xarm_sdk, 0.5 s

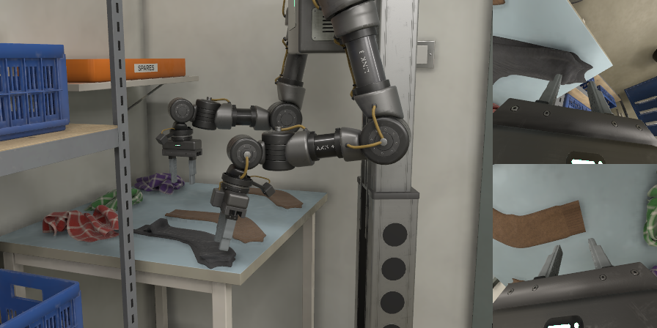R 446 -193 882, 0 0 -100, 93 -37 0, 50. L 309 252 833, 25 5 -97, -23 97 -1, 50. Base. Camera 243 1485 1236, 1 -98 -18, -100 -1 -1
right.set_servo_cartesian([445.7, -193.3, 882.0, -179.9, 0.2, 68.1])
right.set_gripper_position(388)
left.set_servo_cartesian([308.8, 252.1, 833.1, -179.7, 14.9, -166.7])
left.set_gripper_position(383)
base.move(0.0, 0.0, 0.0)

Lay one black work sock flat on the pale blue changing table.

right.set_servo_cartesian([445.8, -193.3, 881.9, -179.9, 0.2, 68.1])
left.set_servo_cartesian([312.5, 255.9, 804.2, -176.2, 10.5, -165.9])
